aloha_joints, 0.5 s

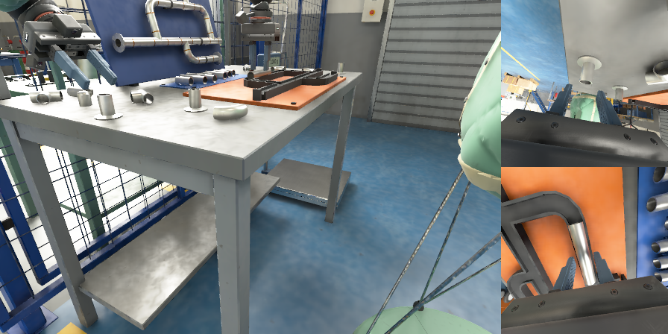R joints 114 43 -119 111 -78 73 -38, 728 -184 858, 0 0 -100, 98 17 0, 34. L joints 101 46 -112 85 135 -111 49, 731 322 870, -76 -13 -64, 17 -98 0, 46. Torso joints 505. Camera 182 568 943, 55 -72 -43, -79 -61 1
[1.769, 0.808, -1.955, 1.489, 2.362, -1.945, 0.862, 0.41, 1.997, 0.755, -2.076, 1.940, -1.356, 1.272, -0.669, 0.31, 0.505]

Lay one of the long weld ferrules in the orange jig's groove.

[1.718, 0.801, -1.959, 1.477, 2.330, -1.911, 0.835, 0.05, 2.155, 0.852, -2.074, 2.011, -1.256, 1.374, -0.284, 0.42, 0.506]
